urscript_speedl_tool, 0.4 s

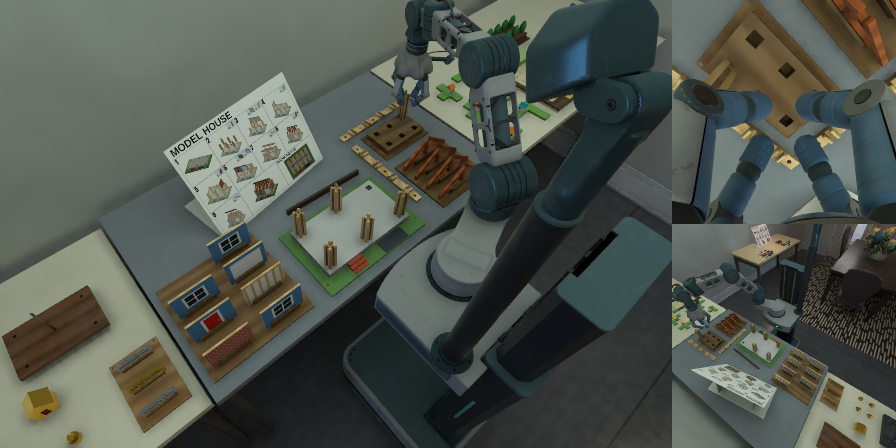R 220 838 1045, 0 100 -1, -76 -1 -65, 32, tips 0 -26 157, 26 0 157, 0 25 157, -25 0 158. Base. Camera 1819, 0 82 57, 100 0 0

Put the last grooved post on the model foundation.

speedl(in_tool([-0.113, -0.119, 0.061, 0.00, 0.00, 0.00]), a=5)
rq_move(204)
set_thumb([0.000, 0.000, 0.000])
set_index([0.000, 0.000, 0.000])
set_middle([0.000, 0.000, 0.000])
set_ring([0.000, 0.000, 0.000])
set_base([0.000, 0.000, 0.000])
